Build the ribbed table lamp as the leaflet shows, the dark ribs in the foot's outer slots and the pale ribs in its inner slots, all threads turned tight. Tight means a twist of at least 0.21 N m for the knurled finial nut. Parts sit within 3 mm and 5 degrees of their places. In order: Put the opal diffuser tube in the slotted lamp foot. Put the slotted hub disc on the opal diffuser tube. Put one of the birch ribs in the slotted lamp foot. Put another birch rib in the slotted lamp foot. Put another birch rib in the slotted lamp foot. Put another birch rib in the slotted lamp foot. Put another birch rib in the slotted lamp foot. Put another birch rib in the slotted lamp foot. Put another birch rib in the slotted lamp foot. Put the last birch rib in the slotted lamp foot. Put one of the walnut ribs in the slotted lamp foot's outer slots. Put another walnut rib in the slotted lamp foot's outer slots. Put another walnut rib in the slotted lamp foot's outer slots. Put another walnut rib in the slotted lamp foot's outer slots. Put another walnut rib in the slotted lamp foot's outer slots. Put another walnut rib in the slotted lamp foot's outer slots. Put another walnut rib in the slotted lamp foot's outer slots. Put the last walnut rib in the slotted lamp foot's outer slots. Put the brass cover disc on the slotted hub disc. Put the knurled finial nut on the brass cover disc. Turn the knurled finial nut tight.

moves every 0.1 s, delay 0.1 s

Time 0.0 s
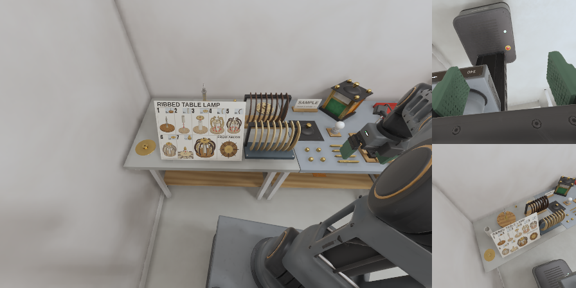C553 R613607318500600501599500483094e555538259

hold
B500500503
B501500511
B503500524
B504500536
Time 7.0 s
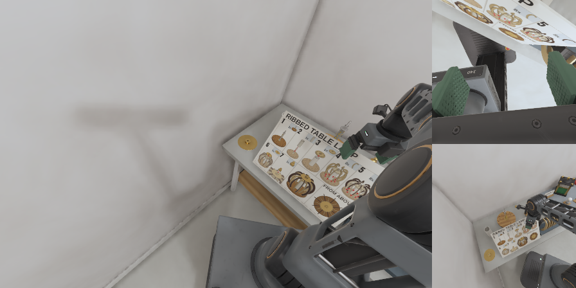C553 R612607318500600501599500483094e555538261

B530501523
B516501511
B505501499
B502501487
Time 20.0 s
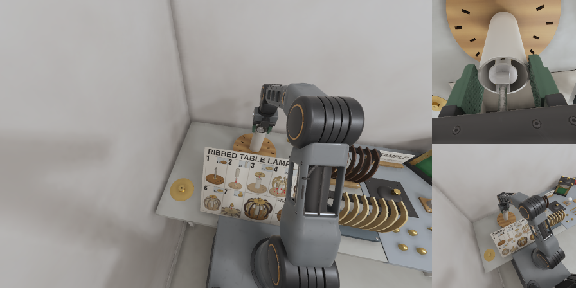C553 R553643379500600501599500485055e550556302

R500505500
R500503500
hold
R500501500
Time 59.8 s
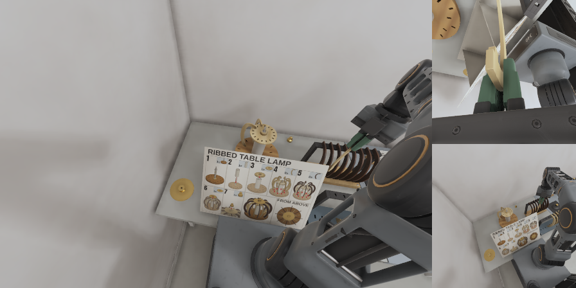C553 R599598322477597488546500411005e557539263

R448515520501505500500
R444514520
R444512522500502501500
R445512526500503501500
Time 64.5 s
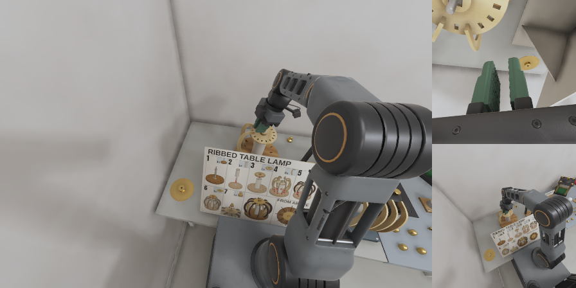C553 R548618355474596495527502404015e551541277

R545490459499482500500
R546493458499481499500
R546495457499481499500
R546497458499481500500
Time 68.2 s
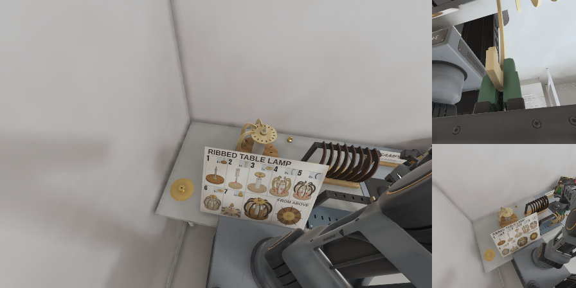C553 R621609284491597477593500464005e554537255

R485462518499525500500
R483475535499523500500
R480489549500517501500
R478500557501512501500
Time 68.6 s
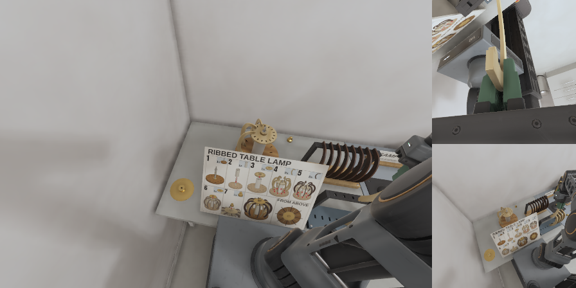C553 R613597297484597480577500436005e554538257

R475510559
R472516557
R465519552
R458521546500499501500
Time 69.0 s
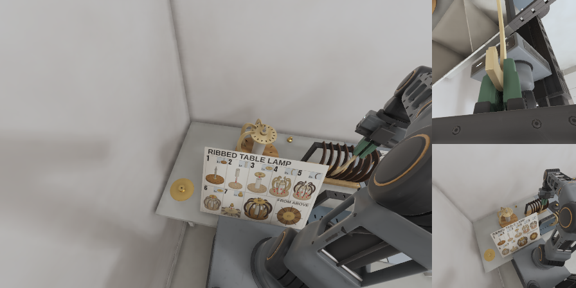C553 R600602322483597481574500432005e558539265

R451520538
R446519532
R443519526501500500500
R442520523
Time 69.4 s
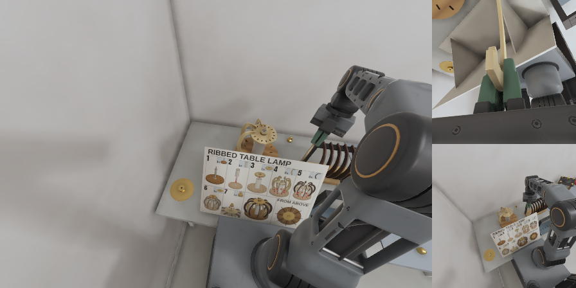C553 R578610336483597481574500433005e555540270

R442522521
R442524521500499501500
R444528521500498501500
R448532522
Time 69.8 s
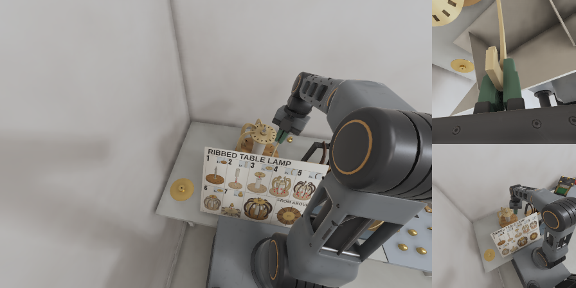C553 R553620345483597480576500435005e551541277

R459536523
R471537522
R484531514
R494523506
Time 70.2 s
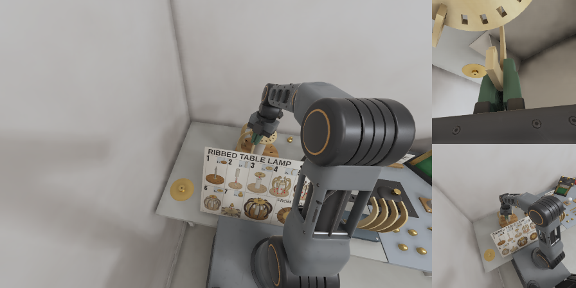C553 R540633353482596480576500435005e548546287

R498513501
hold
R500501500
hold
hold
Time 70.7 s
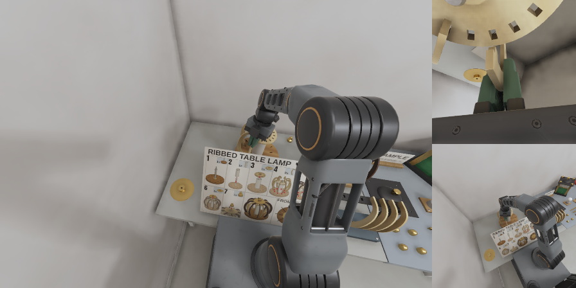C553 R539638354482596481576501435005e548548291

hold
R500504500
R500508500
R500510500
R500510500
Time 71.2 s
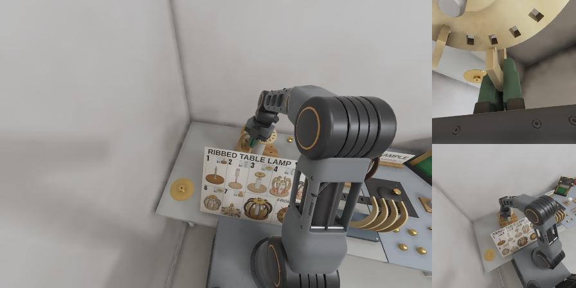C553 R539640354482596481576501435005e548548292

R500510500
R500508500
R500505500
hold
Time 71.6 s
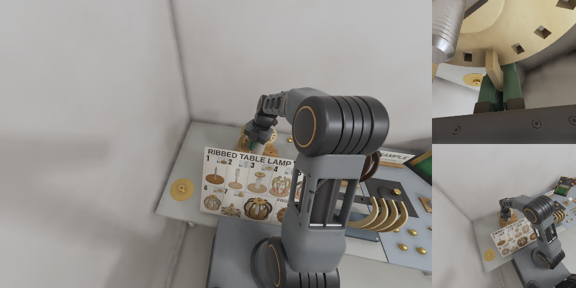C553 R539644354482596481576501435005e548549293

hold
R500502500500500500510
hold
hold
hold
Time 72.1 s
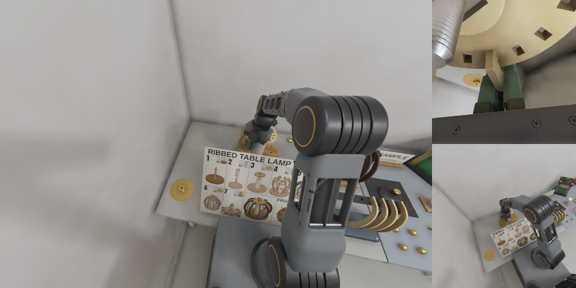C553 R539644354482596481576501435013e548549294

hold
hold
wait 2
R500492500
R500483500
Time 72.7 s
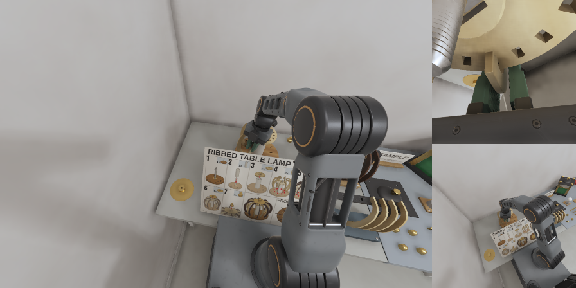C553 R539644354482596481576501435015e548549294

R500473500
R501467499
R506465495500499500500
R513465490500498500500
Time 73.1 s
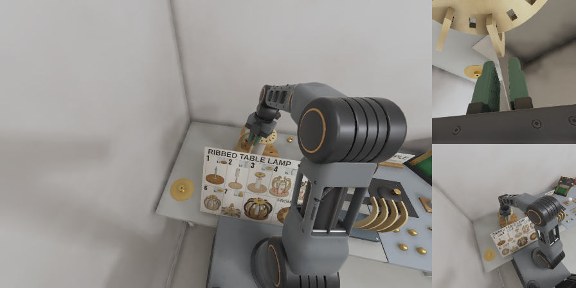C553 R540632354482597481576501435015e548546289

R526468480500495500500
R538473470500493500500
R545479464499492500500
R547485463499491500500
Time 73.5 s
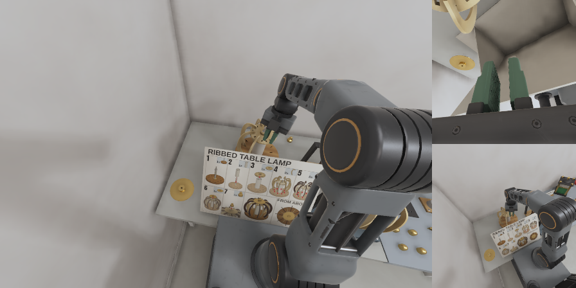C553 R555618342484597480582502442015e551540273

R548489462499491500500
R550491461499491499500
R550494461500490499500
R550496461500490499500
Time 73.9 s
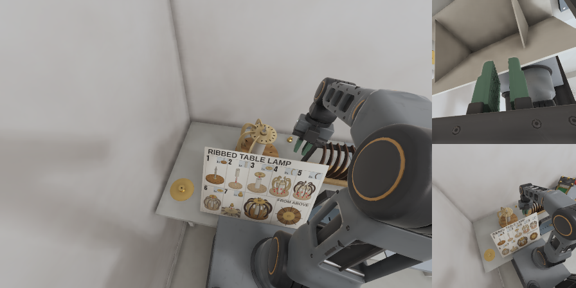C553 R577614325487597478589501454015e552538262

R550499461499491499500
R551503461499491499500
R551506462499492500500
R550509461499492500500
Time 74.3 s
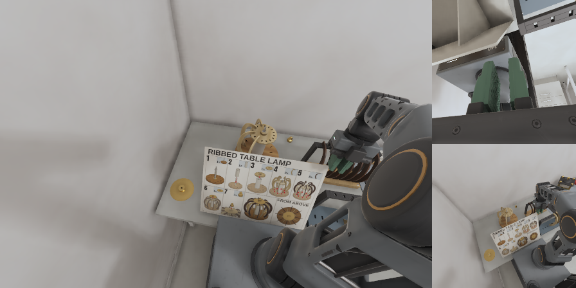C553 R596614310490597477594501465015e552537258

R550512462499492499500
R549516463500492499500
R547521465500493499500
R543526467499494499500
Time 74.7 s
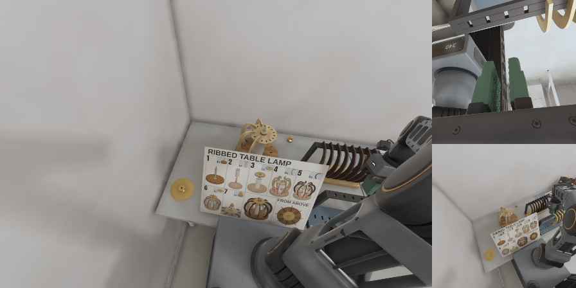C553 R620621291493597476597501476015e560538260

R532531476499495499500
R519535486500497499500
R509537494
R503536498
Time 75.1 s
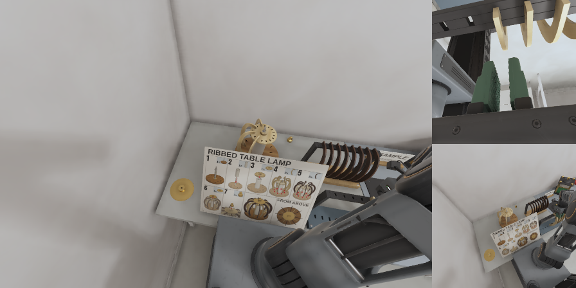C553 R630635284495597475598500481015e569541263

R501528500
R500518500
R500509500
hold
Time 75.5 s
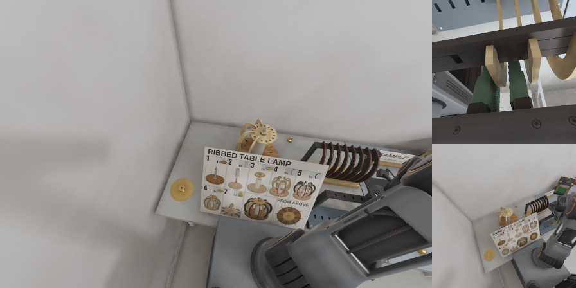C553 R630644284495597475598500481015e573543265

hold
R499500500
R499500500500500500486
hold
hold
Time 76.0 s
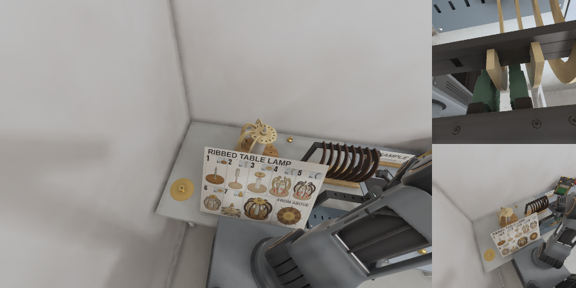C553 R630644284496597475598499481015e574543265

hold
hold
hold
R500498500
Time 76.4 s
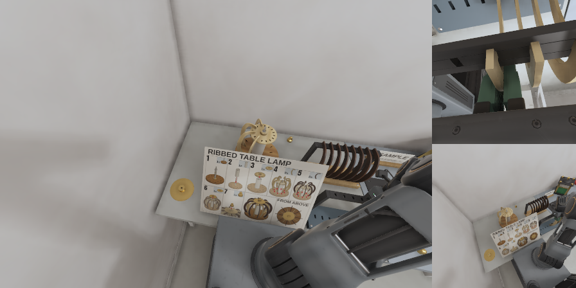C553 R630644284496597475598500481005e574543265

R500490500
R500479500
R500464499500499500500
R500451498500498500500
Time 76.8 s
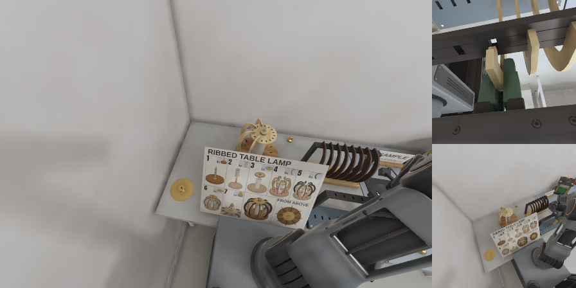C553 R630637284496597475598499481005e569541263

R498444495500496500500
R497440494499493500500
R495441498499489500500
R493447505500485501500
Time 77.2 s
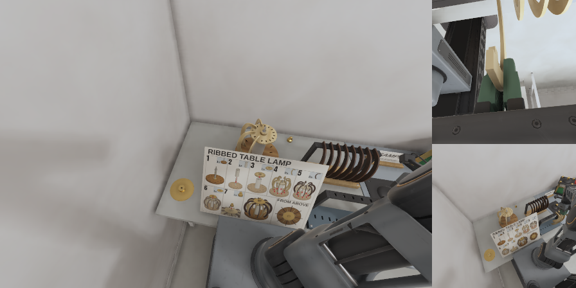C553 R629612282499597474599499490005e557538256

R491460518500481501500
R490474531499477500500
R486490545499471500500
R482502554500467500500
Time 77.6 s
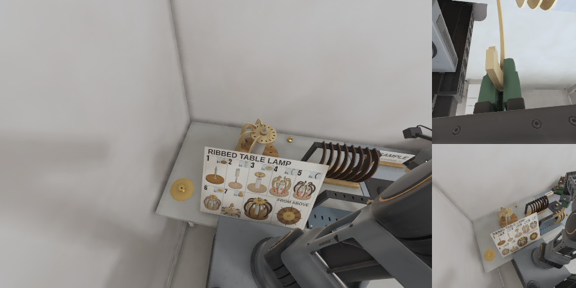C553 R625598290505597474599499516005e553537255

R478510557501466500500
R476515556501467501500
R474519555500467501500
R473520554501467500500
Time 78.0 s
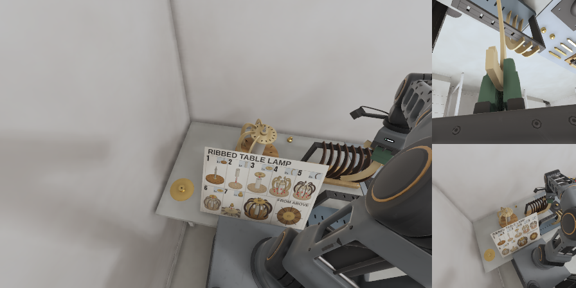C553 R616601313517596479579499562005e554538260

R472519554501468500500
R472517555501469500500
R474515557501467501500
R476514558501465501500
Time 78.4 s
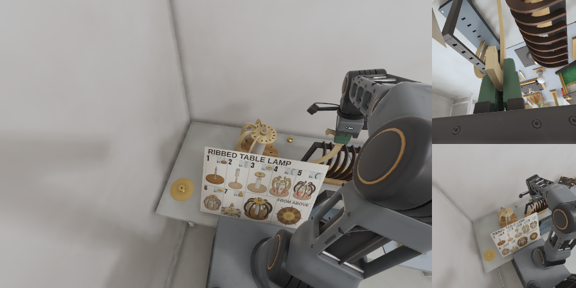C553 R602609340526596491535499594005e556540272

R477514559501463500500
R476516559501462500500
R473518557501462500500
R470521553501462500500
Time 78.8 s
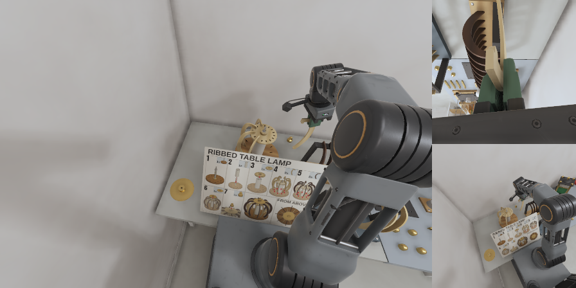C553 R593614363527596504487500599005e556544282

R466526548501464500500
R463530542501467500500
R465533532501474500500
R471533522500480501500
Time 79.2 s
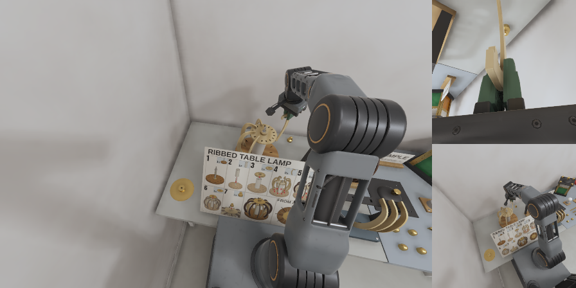C553 R576627385521596518434500575005e554553298

R483528512500489501500
R494521505501496500500
R499512501
hold
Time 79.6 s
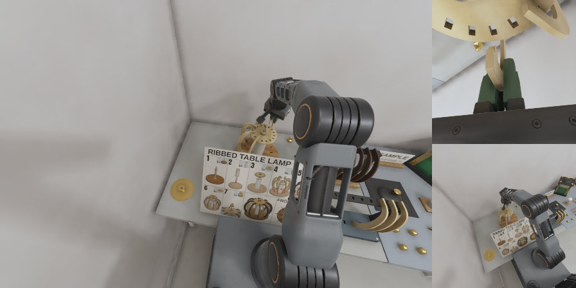C553 R570637390518596521424500566005e553556302

hold
hold
R501504500
R501508500
R501510500
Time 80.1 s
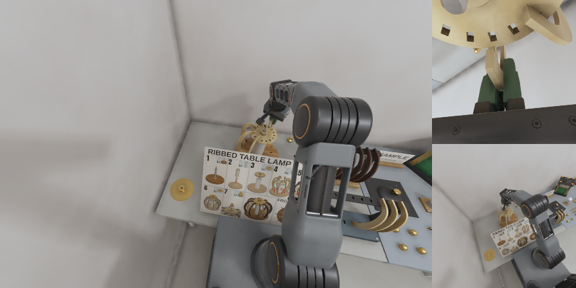C553 R570638390518596522424499565005e553556302

R500510499
R500510499
R500509500
R500506500
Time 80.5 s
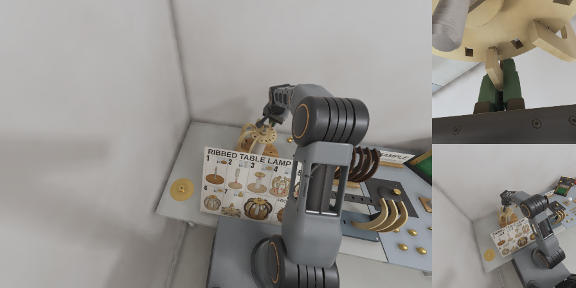C553 R570643390518596522424499565005e553558304

hold
hold
R500501500500500500510
hold
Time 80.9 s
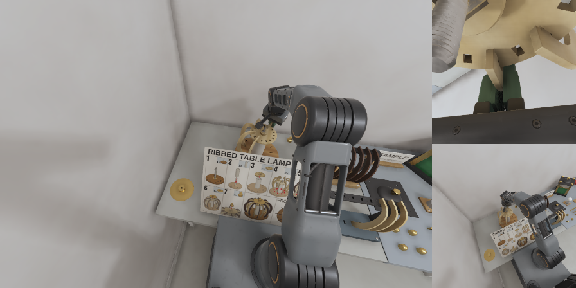C553 R570644390518596521424499565005e553558304

hold
R500501500
hold
hold
hold
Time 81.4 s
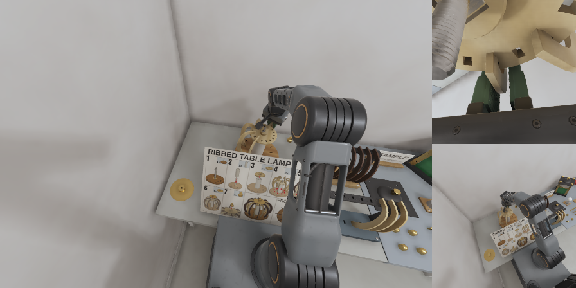C553 R570644390518596521424499566015e553558304

R500493500
R500484500
R500475500
R501469499
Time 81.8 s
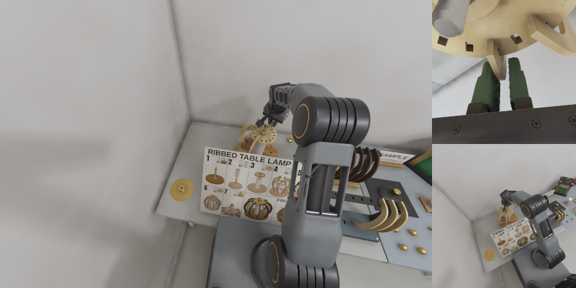C553 R570638390518596522424499566015e553556302

R504466495500503500500
R508467488500508500500
R517473474501517499500
R526479461501526498500
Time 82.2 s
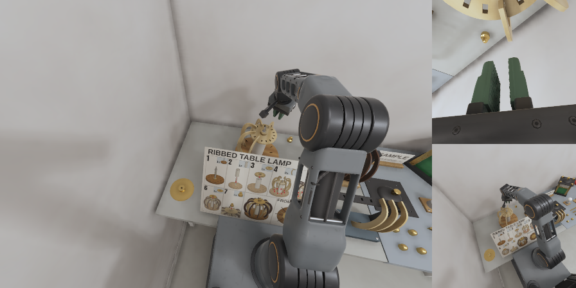C553 R573625386520596520431499572015e553552297

R531487452500533499500
R533493448500537499500
R535497446500538499500
R535498446500538499500
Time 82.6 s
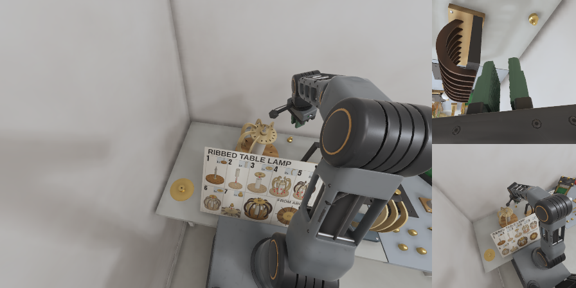C553 R588620362529595507481498598015e555543281

R534500446499538499500
R534501445499539499500
R534501444499539499500
R533500445499539500500
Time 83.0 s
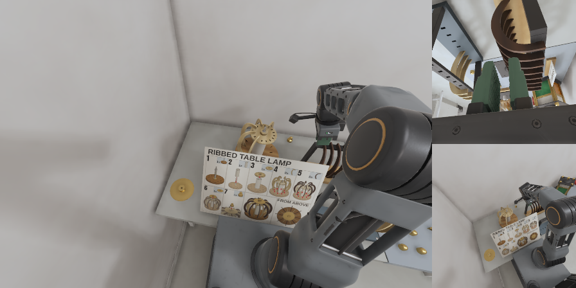C553 R603620338529595490538498592015e557540272

R533500445499539500500
R533500446499539499500
R532501446498538499500
R532502446498538500500
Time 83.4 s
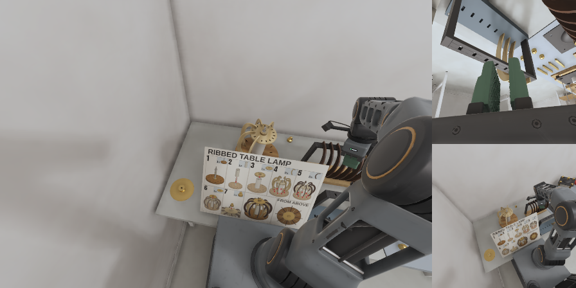C553 R616620317520595477579499562015e558539267

R532503446498539500500
R531505447498538499500
R530511451498535499500
R526517457498530500500
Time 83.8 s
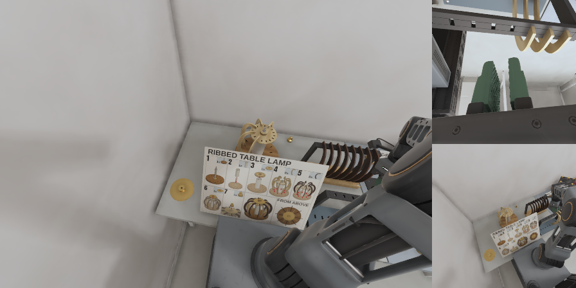C553 R631623291501595468600500503015e566540264

R519525470498521500500
R511532482498512500500
R505535492499506500500
R502534498
